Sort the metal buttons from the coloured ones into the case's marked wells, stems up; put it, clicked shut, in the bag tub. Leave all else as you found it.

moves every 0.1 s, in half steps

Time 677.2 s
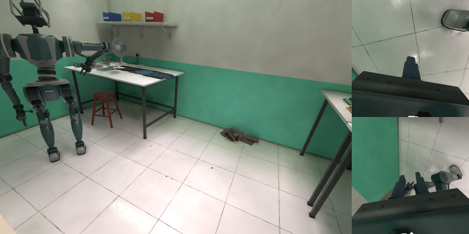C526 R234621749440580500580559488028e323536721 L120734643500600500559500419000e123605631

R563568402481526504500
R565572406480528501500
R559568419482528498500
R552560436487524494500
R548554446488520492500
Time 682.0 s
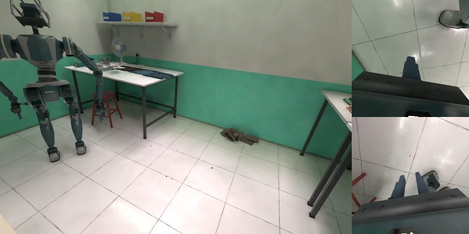C526 R305726674500600500501500400028e307598689 L114714643500600500558500419000e099589621

R500534500e502536501 L498534499e498536499
R500542500e499542497 L500544500e502542501
R500550500e494548491 L500550500e505548503
R501550498e492550490 L500550500e505548503
R500548500e494546494 L500548500e503546502
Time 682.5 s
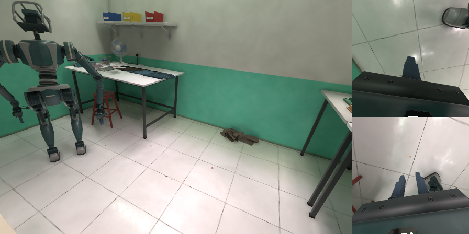C526 R305738673500600500501500400028e306609687 L114726643500600500558500419000e100600622

R500544500e498544499 L502544501e500544500
R498542499e501542503 L500540500e498542499
R500540500e501540503 L500540500e498540499
R501542503e500542500 L500544500e502542501
R500540500e500540500 L500540500e500540500
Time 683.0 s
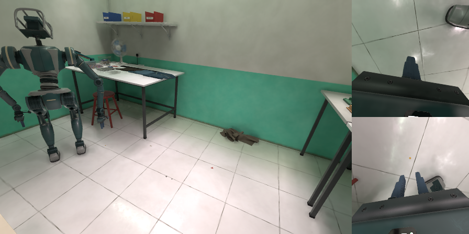C526 R305750674500600500501500400028e306621687 L114738643500600500558500419000e100612622

R501540498e502540501 L500538500e498538499
R500542500e500542500 L500540500e500542500
R500540500e500540500 L500542500e500542500
R500540500e502540501 L500540500e500540500
R500542500e500542500 L500542500e500542500
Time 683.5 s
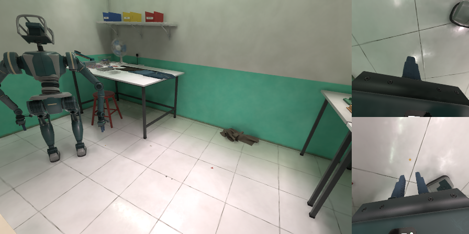C526 R305759673500600500501500400028e306632687 L114748643500600500558500419000e100623622

R500542500e500542500 L500542500e500542500
R500540500e502540501 L500540500e498540499
R500542500e500542500 L500540500e500542500
R500540500e500540500 L500540500e498540499
R500542500e500542500 L500542500e502542501
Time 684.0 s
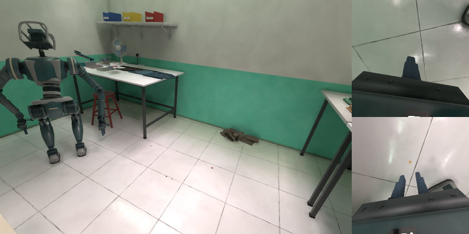C526 R305772673500600500501500400028e306643687 L114760643500600500558500419000e100634622

R502538501e502540501 L500540500e498540499
R500540500e502540501 L500540500e500540500
R500542500e500542500 L500540500e500542500
R500544500e498544499 L500542500e502542501
R500540500e500540500 L500540500e500540500
